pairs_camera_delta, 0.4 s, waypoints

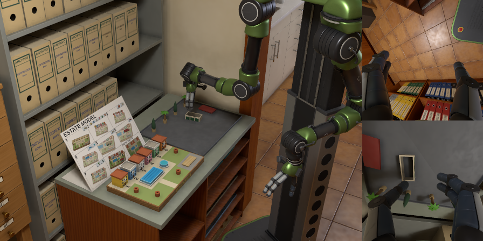R 56 -93 2434, -1 86 51, -23 50 -84, 58, tips 0 -38 146, 12 37 146, -12 37 147. L 398 290 1781, -38 88 28, 79 14 60, 126, tips 0 75 145, 12 -74 147, -12 -74 147. Base. Camera 2095, 0 -85 -52

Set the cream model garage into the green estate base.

R: position x=+16 y=+15 z=+67 rotation rx=+0.4 ry=+7.1 rz=+3.8 grip=+1 thumb thumb_x=+0 thumb_y=-1 thumb_z=+0 index index_x=+0 index_y=+0 index_z=+1 middle middle_x=+0 middle_y=+1 middle_z=+0 | L: position x=+0 y=+0 z=+0 | base forward=+0 left=+0 turn_left=+0.0
